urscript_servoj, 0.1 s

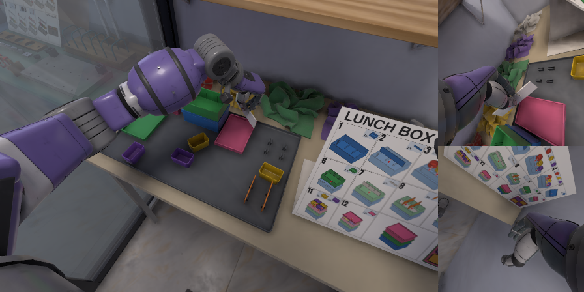R joints -12 147 23 132 114 -78 71, 261 -273 281, -79 -25 -55, 60 -48 -64, 46, tips 15 16 124, 21 78 125, 4 78 125, -12 79 122. L joints 66 35 -45 91 51 -64 -13, 585 142 134, 14 13 -98, -69 72 -1, 0, tips 15 -42 125, 23 -54 125, 6 -54 126, -11 -43 55. Torso joints 468. Base. Head 24 54. Camera 136 30 566, 54 24 -81, 41 -91 0
servoj([-0.2168, 2.5586, 0.3965, 2.3021, 1.9894, -1.3699, 1.2374]) # right
rq_move(132) # right
set_thumb([0.015, 0.016, 0.124]) # right
set_index([0.021, 0.078, 0.125]) # right
set_middle([0.004, 0.078, 0.125]) # right
set_ring([-0.012, 0.079, 0.122]) # right
servoj([1.1598, 0.6163, -0.7895, 1.5893, 0.8818, -1.1174, -0.2186]) # left
rq_move(255) # left
set_thumb([0.015, -0.042, 0.125]) # left
set_index([0.023, -0.054, 0.125]) # left
set_middle([0.006, -0.054, 0.126]) # left
set_ring([-0.011, -0.043, 0.055]) # left
set_torso([0.468])
set_base([0.000, 0.000, 0.0000])
set_head([0.4188, 0.9429])

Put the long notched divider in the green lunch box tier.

rq_move(133) # right
set_thumb([0.015, 0.017, 0.124]) # right
servoj([1.1479, 0.6508, -0.7559, 1.6235, 0.8004, -1.1592, -0.0699]) # left
set_thumb([0.017, -0.059, 0.118]) # left
set_index([0.022, -0.046, 0.123]) # left
set_middle([0.005, -0.045, 0.121]) # left
set_ring([-0.010, -0.042, 0.056]) # left
set_head([0.4188, 0.9419])
